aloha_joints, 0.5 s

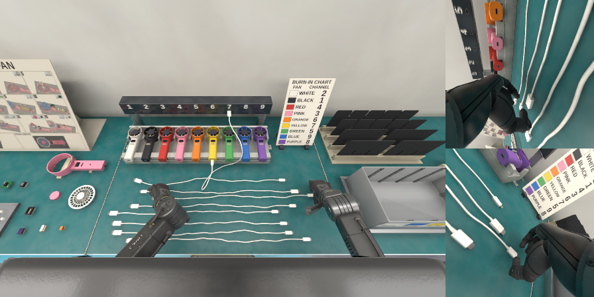R joints -26 27 4 113 8 -51 9, 362 -351 18, 0 -20 -98, 100 1 0, 11, tips 14 22 91, 14 56 92, 5 36 63, -8 34 56, -18 33 50. L joints -15 22 -31 110 -45 -78 30, 350 259 22, -1 68 -73, -100 -2 0, 14, tips 14 -21 90, 14 -59 92, 5 -37 62, -8 -34 56, -18 -33 50. Torso joints 817. Base. Head 0 56. Camera 122 0 695, 56 0 -83, 0 -100 0
[-0.269, 0.376, -0.540, 1.923, -0.783, -1.365, 0.521, 0.18, 0.014, -0.021, 0.090, 0.014, -0.059, 0.092, 0.005, -0.037, 0.062, -0.008, -0.034, 0.056, -0.018, -0.033, 0.050, -0.457, 0.467, 0.068, 1.973, 0.147, -0.887, 0.160, 0.14, 0.014, 0.022, 0.091, 0.014, 0.056, 0.092, 0.005, 0.036, 0.063, -0.008, 0.034, 0.056, -0.018, 0.033, 0.050, 0.817, 0.000, 0.000, 0.000, 0.000, 0.976]

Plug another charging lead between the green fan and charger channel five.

[-0.294, 0.269, -0.465, 1.825, -0.857, -1.250, 0.505, 0.18, 0.014, -0.021, 0.090, 0.014, -0.059, 0.092, 0.005, -0.037, 0.062, -0.008, -0.034, 0.055, -0.018, -0.033, 0.050, -0.426, 0.439, 0.039, 1.893, 0.116, -0.832, 0.157, 0.15, 0.014, 0.023, 0.091, 0.014, 0.056, 0.092, 0.005, 0.037, 0.063, -0.008, 0.034, 0.055, -0.018, 0.033, 0.050, 0.818, 0.000, 0.000, 0.000, 0.000, 0.975]
